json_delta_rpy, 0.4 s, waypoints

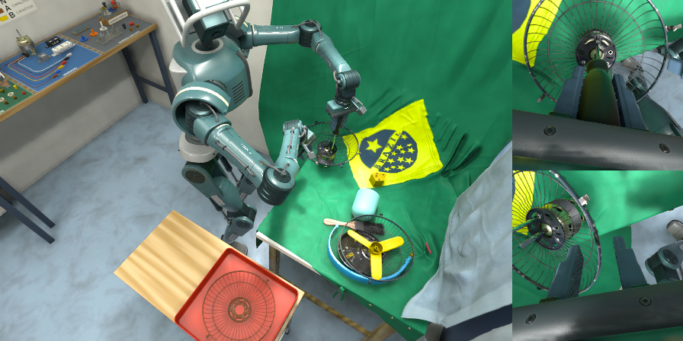R 383 -61 896, 28 30 -91, -62 -67 -41, 35. L 495 24 980, -1 -1 -100, -87 -49 1, 29. Base. Camera 328 -888 1820, -11 61 -78, 99 14 -4

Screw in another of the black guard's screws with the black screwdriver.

{"right": {"position": {"x": -0.2, "y": 0.2, "z": 0.2}}, "left": {"position": {"x": 0.0, "y": 0.0, "z": 0.1}, "rotation": {"roll": 0.3, "pitch": 0.2, "yaw": 55.4}, "grip": 0.00}}
